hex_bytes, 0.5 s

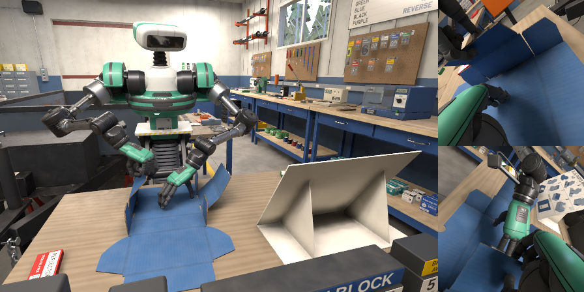R -252 341 750, 0 100 0, 100 0 4, 7, tips 16 28 106, 19 56 109, 7 45 64, -10 43 56, -22 42 51. L -152 437 781, -2 100 -2, 87 3 50, 96, tips 15 12 122, 21 -106 124, 4 -107 125, -12 -107 122, -28 -103 103. Base. Camera 1252, 0 29 96, 100 0 0

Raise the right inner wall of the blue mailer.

7F182A73970F7EC8DED2080780E7F47ED84C7F58007E585B8027DD85D8077DD86880080080080080080015C8008008008008008007FB8117F5800800800800800800800800800
